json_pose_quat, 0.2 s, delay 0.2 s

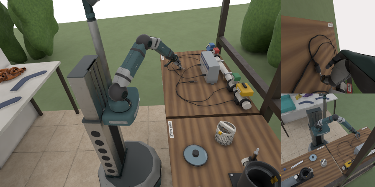R 454 606 39, 58 6 -81, -11 99 0, 14, tips 15 26 124, 16 66 125, 6 44 74. Base. Camera 368 -789 839, -17 77 -61, 99 13 -11
{"arm": {"position": [0.454, 0.606, 0.039], "rotation": [0.309, -0.051, 0.950, 0.017], "gripper": 0.014, "thumb": [0.015, 0.026, 0.124], "index": [0.016, 0.066, 0.125], "middle": [0.006, 0.044, 0.074]}, "base": [0.000, 0.000, 0.000]}

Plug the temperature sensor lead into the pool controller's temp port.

{"arm": {"position": [0.436, 0.603, 0.016], "rotation": [0.309, -0.060, 0.949, 0.020], "thumb": [0.015, 0.027, 0.124], "index": [0.016, 0.067, 0.125], "middle": [0.006, 0.043, 0.074]}}
